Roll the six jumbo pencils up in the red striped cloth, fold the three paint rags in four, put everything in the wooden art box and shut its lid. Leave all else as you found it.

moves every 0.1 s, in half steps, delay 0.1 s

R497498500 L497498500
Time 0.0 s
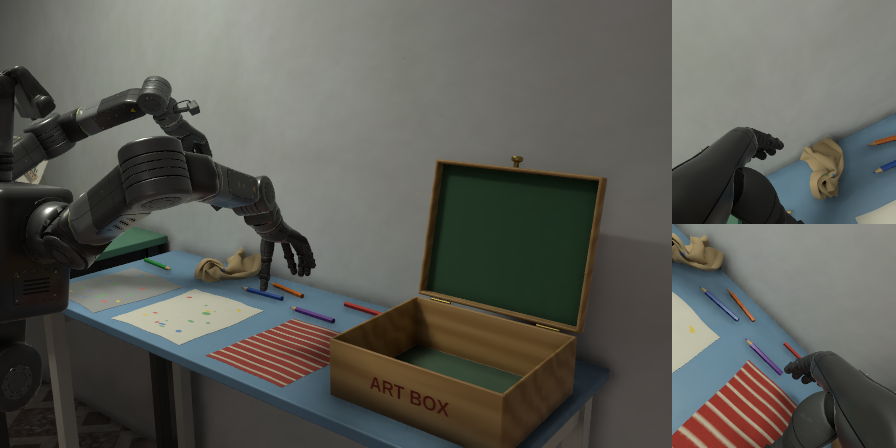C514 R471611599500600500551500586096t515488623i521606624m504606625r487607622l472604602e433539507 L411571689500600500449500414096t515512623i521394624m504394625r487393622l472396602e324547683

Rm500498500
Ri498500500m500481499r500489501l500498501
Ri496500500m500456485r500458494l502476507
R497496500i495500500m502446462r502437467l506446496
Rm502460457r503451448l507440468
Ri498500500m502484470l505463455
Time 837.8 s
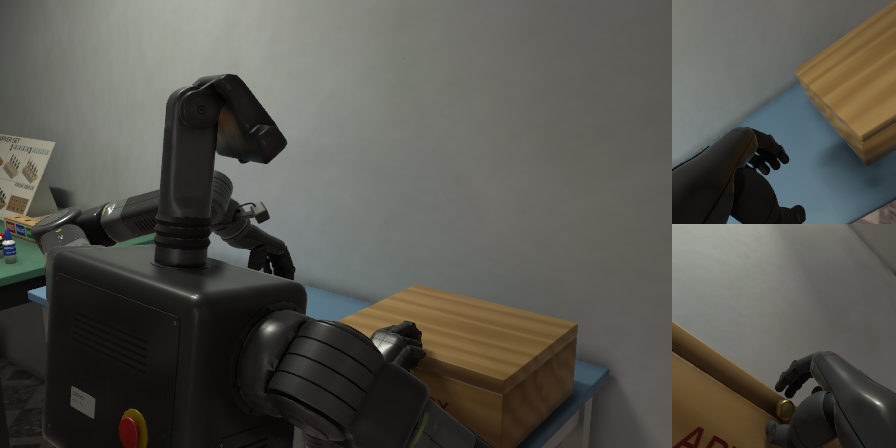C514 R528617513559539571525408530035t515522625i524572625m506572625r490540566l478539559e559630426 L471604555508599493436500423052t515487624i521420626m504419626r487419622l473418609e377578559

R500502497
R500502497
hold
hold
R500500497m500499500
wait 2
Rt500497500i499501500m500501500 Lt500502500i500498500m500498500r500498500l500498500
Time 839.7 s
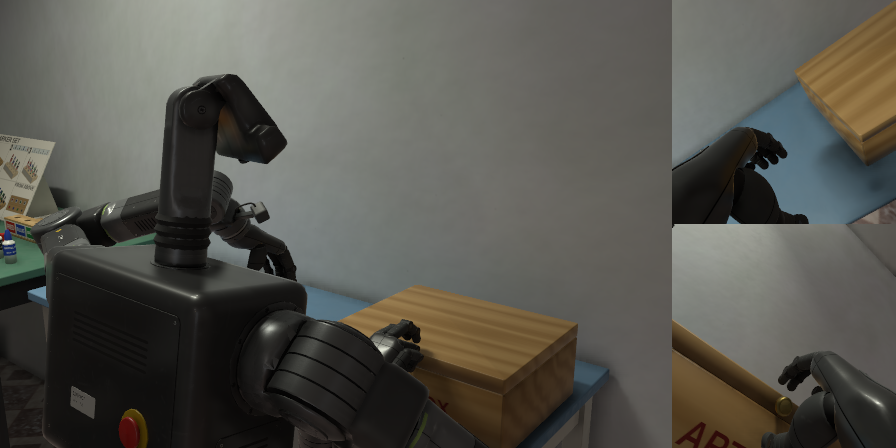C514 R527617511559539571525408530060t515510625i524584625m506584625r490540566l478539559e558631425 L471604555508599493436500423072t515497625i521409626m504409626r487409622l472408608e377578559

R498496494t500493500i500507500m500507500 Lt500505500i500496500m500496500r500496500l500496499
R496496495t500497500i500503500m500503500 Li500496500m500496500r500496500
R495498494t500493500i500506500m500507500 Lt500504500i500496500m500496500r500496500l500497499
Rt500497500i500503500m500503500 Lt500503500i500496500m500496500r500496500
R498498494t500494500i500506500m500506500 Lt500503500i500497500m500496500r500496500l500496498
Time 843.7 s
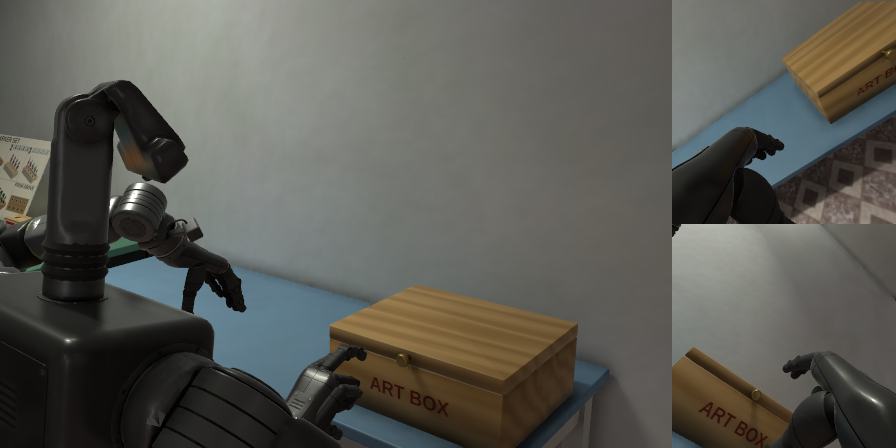C514 R503617482559539571525408530096t515489623i524605624m507605625r490540566l478539559e535632399 L448604528508599493436500423096t515512623i521396625m504394625r487393622l473398604e355578532

hold
hold
hold
hold
hold
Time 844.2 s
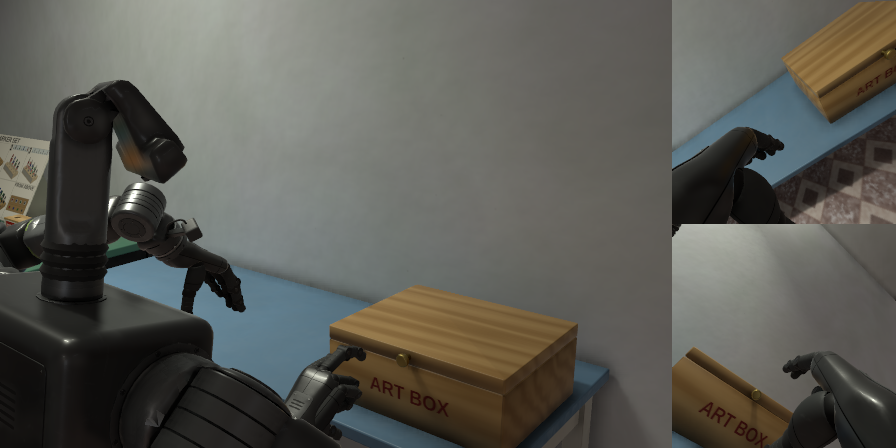C514 R503617482559539571525408530096t515489623i524605624m507605625r490540566l478539559e535632399 L448604528508599493436500423096t515512623i521396625m504394625r487393622l473398604e355578532

hold
hold
hold
hold
hold
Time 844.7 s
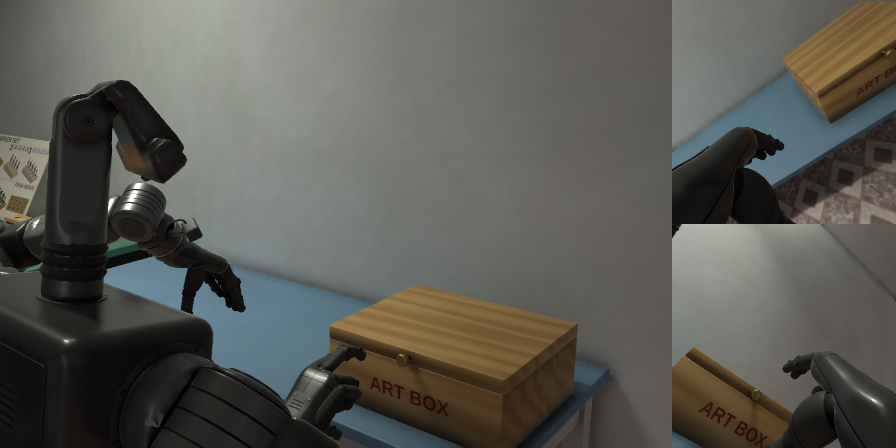C514 R503617482559539571525408530096t515489623i524605624m507605625r490540566l478539559e535632399 L448604528508599493436500423096t515512623i521396625m504394625r487393622l473398604e355578532

hold
hold
hold
hold
hold
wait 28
done
